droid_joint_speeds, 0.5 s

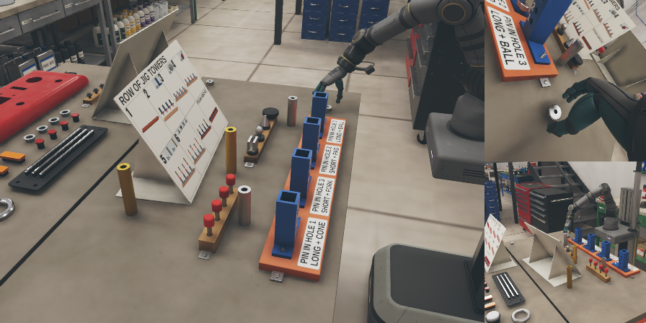R joints -32 30 -56 113 79 49 -100, 501 -39 917, 0 0 -100, 87 49 0, 54, tips 13 6 104, 17 73 105, 3 73 105. Torso joints 531. Base. Camera 426 1294 1521, 23 -81 -54, -96 -27 0

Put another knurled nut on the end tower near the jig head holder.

[0.08, 0.08, 0.09, 0.01, 0.13, -0.02, -0.13, 0.61, 0.000, 0.027, 0.000, 0.000, -0.025, 0.000, 0.000, -0.025, 0.000, 0.000, 0.000, 0.000, 0.000]
